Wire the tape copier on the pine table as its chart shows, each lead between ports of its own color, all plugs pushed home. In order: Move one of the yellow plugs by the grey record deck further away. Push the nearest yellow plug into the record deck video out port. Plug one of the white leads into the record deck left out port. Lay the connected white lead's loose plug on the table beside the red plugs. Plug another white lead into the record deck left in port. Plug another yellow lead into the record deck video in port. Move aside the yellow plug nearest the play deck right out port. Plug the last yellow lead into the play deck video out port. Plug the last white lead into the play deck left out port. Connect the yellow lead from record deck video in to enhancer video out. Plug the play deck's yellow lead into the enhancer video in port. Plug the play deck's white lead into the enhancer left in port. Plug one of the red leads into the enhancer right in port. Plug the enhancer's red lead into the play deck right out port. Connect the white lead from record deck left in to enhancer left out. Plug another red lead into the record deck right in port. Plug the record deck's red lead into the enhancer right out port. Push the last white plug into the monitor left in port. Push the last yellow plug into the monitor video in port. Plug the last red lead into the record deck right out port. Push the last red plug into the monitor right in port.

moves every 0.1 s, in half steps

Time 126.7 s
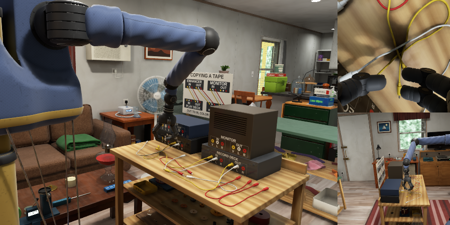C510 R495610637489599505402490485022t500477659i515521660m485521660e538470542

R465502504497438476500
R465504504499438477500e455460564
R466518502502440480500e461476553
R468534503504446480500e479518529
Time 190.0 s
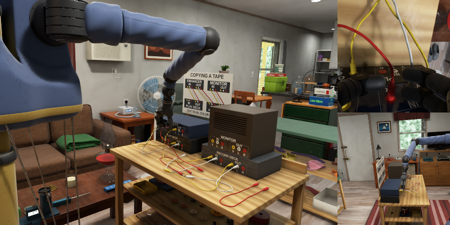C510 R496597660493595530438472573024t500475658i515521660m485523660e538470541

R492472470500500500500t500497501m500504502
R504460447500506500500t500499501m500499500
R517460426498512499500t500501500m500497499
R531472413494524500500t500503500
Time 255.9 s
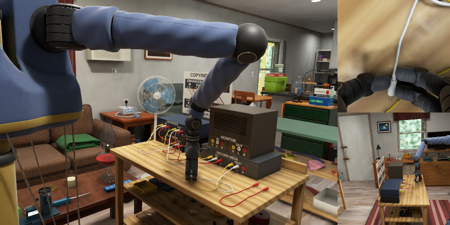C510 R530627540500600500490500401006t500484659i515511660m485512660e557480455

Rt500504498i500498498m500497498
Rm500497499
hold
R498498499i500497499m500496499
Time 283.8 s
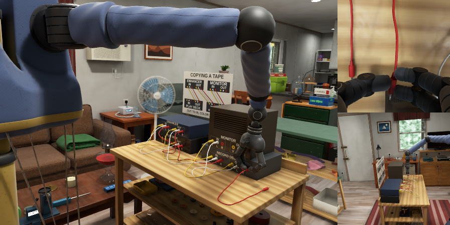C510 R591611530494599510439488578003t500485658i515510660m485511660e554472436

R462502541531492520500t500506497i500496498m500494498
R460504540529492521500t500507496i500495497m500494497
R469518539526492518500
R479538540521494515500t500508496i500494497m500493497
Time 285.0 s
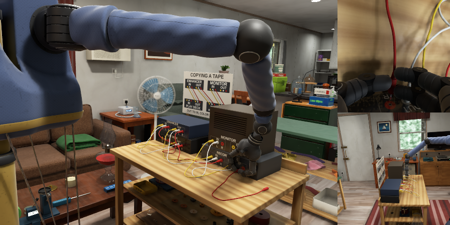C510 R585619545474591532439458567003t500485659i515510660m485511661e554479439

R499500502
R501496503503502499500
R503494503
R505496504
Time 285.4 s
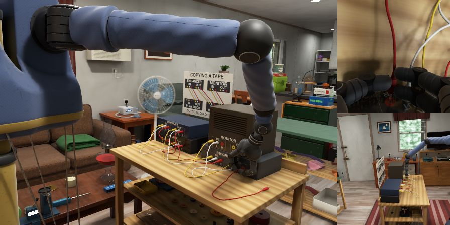C510 R585619545474591534439458567003t500485659i515510660m485511661e554479439

R506498506
R505500506501500498500
R503500505504502495500
R505498506506504494500
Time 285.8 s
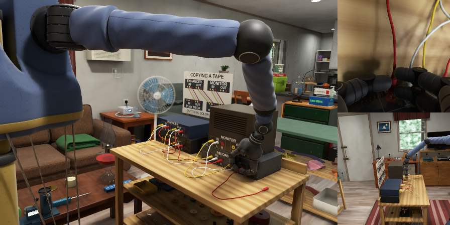C510 R587618547475591534439458567003t500485659i515510660m485511661e554479439

R506496506504504495500
R508496507
R505498506
R503498505503500499500t500509495m500492496
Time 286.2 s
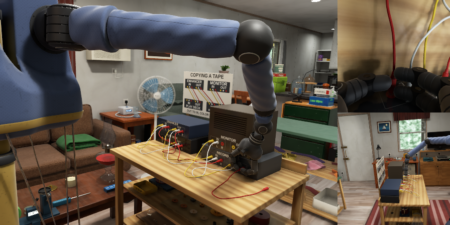C510 R588618547478591536439458567003t500485659i515509660m485511661e554480438

R501498503
hold
Rt500506496i500496498m500495497
R497498501t500501499i500499499m500499499
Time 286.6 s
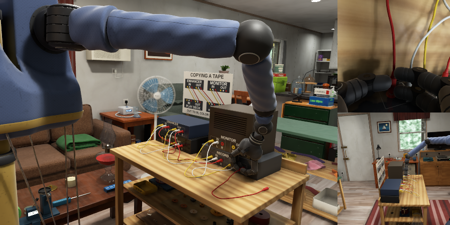C510 R588618547478590537439458567003t500485659i515509660m485511661e554480438

R496500501t500499500i500501500m500501500
R492504498501502496500t500497500i500503500m500503500
R489510496504504495500t500496500i500504500m500504500
R487512494504506495500t500495500i500506500m500506500
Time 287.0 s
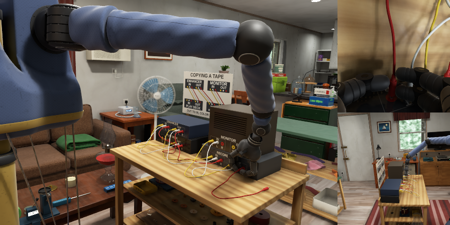C510 R587619547480590538439458568008t500482659i515512660m485514661e553480435

R489510496504506495500t500497500i500505500m500505500
Rt500501499m500503499
Rm500500499
hold
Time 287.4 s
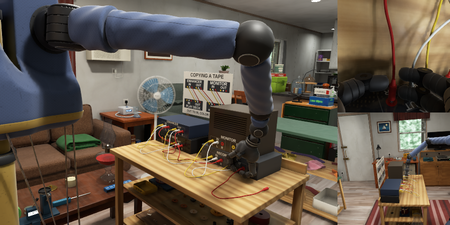C510 R586621547483590540440458568014t500481658i515517660m485518660e553481433

Rt500506500i500495500m500495500
R496500499t500505500
Rt500504500i500495500m500495500
Rt500498500i500495500m500500499
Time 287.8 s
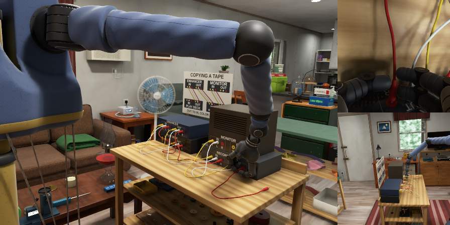C510 R586621547483590540440458568006t500485659i515512660m485514661e552481433

Ri500495500
Ri500494500
Ri500494500
R498500499i500494500
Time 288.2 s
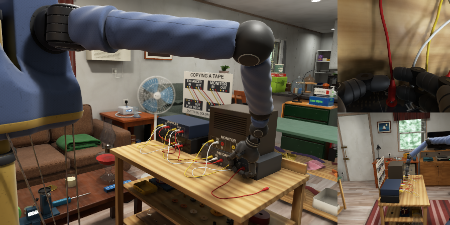C510 R586621547483590540440458568006t500482659i515507661m485515660e552481433

Rt500505498i500497497m500497499
Rt500511495i500494495m500493497
Rt500515492i500490493m500490495
hold
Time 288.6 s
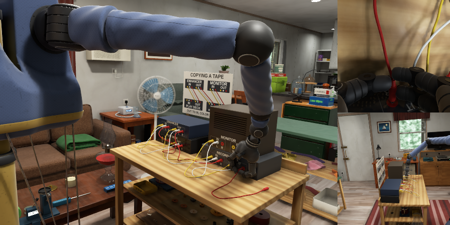C510 R586621547483590540440458569001t500486658i515505659m485513659e552481433

Rm500490495
Rt500512493
R499498502
R504496508
R509494511
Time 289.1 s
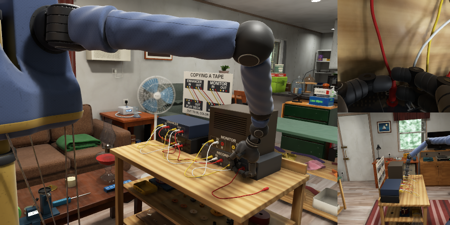C510 R586621547483590540440458569000t500486658i515504659m485513659e553481433

R514494515
R514496515i500491495
R513498512
hold
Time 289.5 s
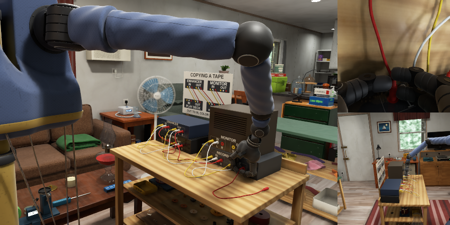C510 R588621548483590540440458569000t500486658i515504659m485514659e553481434

R508496509
hold
R506496508
R501496504
R496496501i500492495m500490495
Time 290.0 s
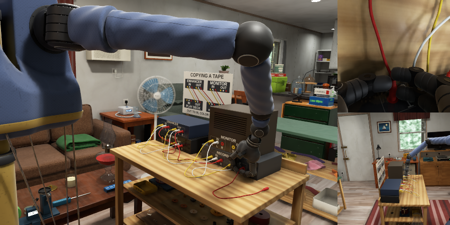C510 R587621548484590540440459569000t500486658i515504659m485513659e553482434

Rt500505496i500499497m500495497
R496496501t500496500i500510500m500503500
Rt500491501i500512501m500508501
Rt500492501i500515501m500509501
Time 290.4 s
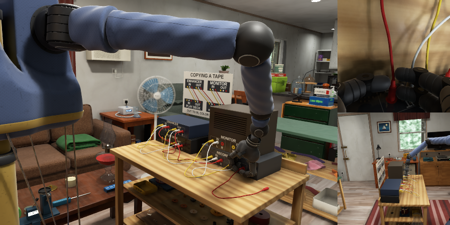C510 R587620548483590540440458568010t500482658i515512659m485516659e553481433

Rt500494501i500510501m500506501
Rt500498500i500505500m500502500
Ri500501500
hold
hold
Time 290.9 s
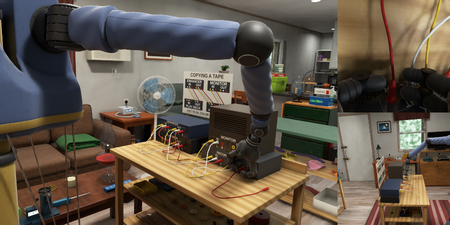C510 R587620548483590540440458568023t500477658i515522660m485522660e553481433

R495494494
R491480482
R494466467498500499500
R510456447493502496500e492474464
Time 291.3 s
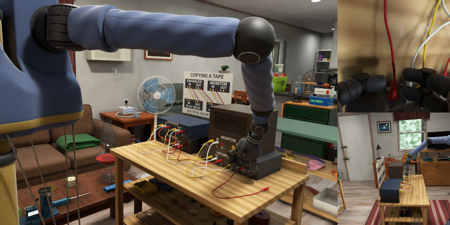C510 R586617544484590540440459569023t500477658i515522660m485522660e551480429

R526456435485502493500e495468475
R538474430476504490500
R545492430468506488500
R549500429464508489500
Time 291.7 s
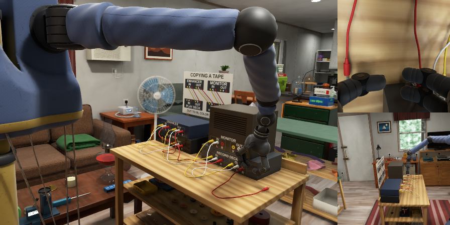C510 R596611527493597523440477577022t500477658i515522660m485522660e550474425

R548506431464508489500
R543524436466506489500
R535540446471506491500e515504555
R524544463483504495500e513506546
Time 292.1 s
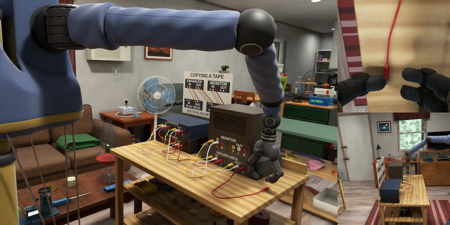C510 R605615515499600504443496582022t500477658i515522660m485522660e553474432

R510538480490502497500
R502520492
hold
hold
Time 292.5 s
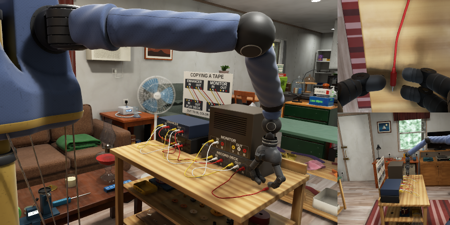C510 R606620512500600500444500583022t500477658i515522660m485522660e554475436

hold
hold
R498510499
R498520499
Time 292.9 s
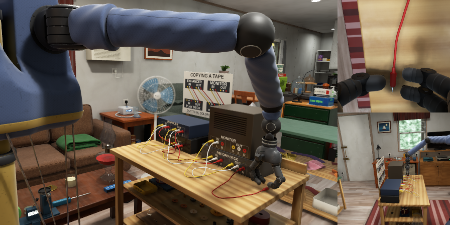C510 R606621512500600500444500583022t500477658i515522660m485522660e554475436

R498524499
R496522499t500504500i500496500m500496500
R497518497t500505500i500495500m500495500
R498512499t500505500i500495500m500495500
